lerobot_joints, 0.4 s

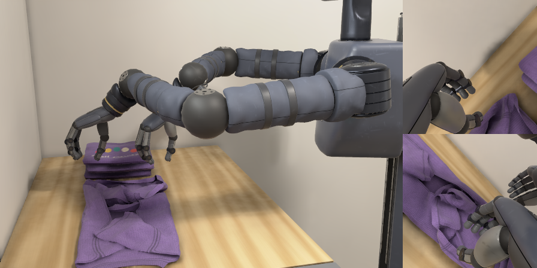R joints 94 10 -93 95 62 -66 60, 528 113 901, 0 0 -100, 85 53 0, 30, tips 15 24 124, 21 69 126, 4 69 125, -13 69 122, -28 71 109. L joints 84 25 -80 78 44 -73 60, 712 116 906, 13 5 -99, -99 -8 -13, 31, tips 15 -24 124, 21 -70 125, 4 -70 125, -13 -70 122, -28 -72 109. Torso joints 588. Base. Camera 263 1206 1226, 14 -96 -23, -99 -14 -2
{"right_j1.pos": 93.7, "right_j2.pos": 9.8, "right_j3.pos": -92.9, "right_j4.pos": 94.5, "right_j5.pos": 62.0, "right_j6.pos": -66.5, "right_j7.pos": 60.1, "right_grip.pos": 32, "right_thumb_x.pos": 15.2, "right_thumb_y.pos": 23.8, "right_thumb_z.pos": 124.1, "right_index_x.pos": 20.8, "right_index_y.pos": 69.0, "right_index_z.pos": 125.7, "right_middle_x.pos": 3.8, "right_middle_y.pos": 69.3, "right_middle_z.pos": 125.4, "right_ring_x.pos": -12.9, "right_ring_y.pos": 69.1, "right_ring_z.pos": 122.0, "right_little_x.pos": -27.6, "right_little_y.pos": 71.2, "right_little_z.pos": 108.9, "left_j1.pos": 83.9, "left_j2.pos": 24.7, "left_j3.pos": -80.5, "left_j4.pos": 77.5, "left_j5.pos": 44.1, "left_j6.pos": -73.0, "left_j7.pos": 60.0, "left_grip.pos": 33, "left_thumb_x.pos": 15.3, "left_thumb_y.pos": -23.8, "left_thumb_z.pos": 124.3, "left_index_x.pos": 20.7, "left_index_y.pos": -70.3, "left_index_z.pos": 125.0, "left_middle_x.pos": 3.7, "left_middle_y.pos": -70.4, "left_middle_z.pos": 125.0, "left_ring_x.pos": -12.8, "left_ring_y.pos": -70.3, "left_ring_z.pos": 121.9, "left_little_x.pos": -27.7, "left_little_y.pos": -72.1, "left_little_z.pos": 109.4, "t1.pos": 587.8, "forward.pos": 0.0, "left.pos": 0.0, "turn_left.pos": 0.0}

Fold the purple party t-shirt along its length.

{"right_j1.pos": 92.5, "right_j2.pos": 9.5, "right_j3.pos": -93.7, "right_j4.pos": 95.0, "right_j5.pos": 59.7, "right_j6.pos": -67.0, "right_j7.pos": 63.1, "right_grip.pos": 24, "right_thumb_x.pos": 15.3, "right_thumb_y.pos": 26.9, "right_thumb_z.pos": 124.2, "right_index_x.pos": 20.8, "right_index_y.pos": 64.1, "right_index_z.pos": 125.8, "right_middle_x.pos": 3.9, "right_middle_y.pos": 65.5, "right_middle_z.pos": 125.5, "right_ring_x.pos": -12.9, "right_ring_y.pos": 65.9, "right_ring_z.pos": 122.0, "right_little_x.pos": -27.6, "right_little_y.pos": 67.1, "right_little_z.pos": 108.9, "left_j1.pos": 82.3, "left_j2.pos": 24.6, "left_j3.pos": -80.2, "left_j4.pos": 77.9, "left_j5.pos": 45.9, "left_j6.pos": -70.7, "left_j7.pos": 57.1, "left_grip.pos": 27, "left_thumb_x.pos": 14.8, "left_thumb_y.pos": -26.7, "left_thumb_z.pos": 123.9, "left_index_x.pos": 20.7, "left_index_y.pos": -69.2, "left_index_z.pos": 125.5, "left_middle_x.pos": 3.7, "left_middle_y.pos": -70.9, "left_middle_z.pos": 125.5, "left_ring_x.pos": -12.8, "left_ring_y.pos": -69.3, "left_ring_z.pos": 121.9, "left_little_x.pos": -27.7, "left_little_y.pos": -71.1, "left_little_z.pos": 109.4, "t1.pos": 587.8, "forward.pos": 0.0, "left.pos": 0.0, "turn_left.pos": 0.0}
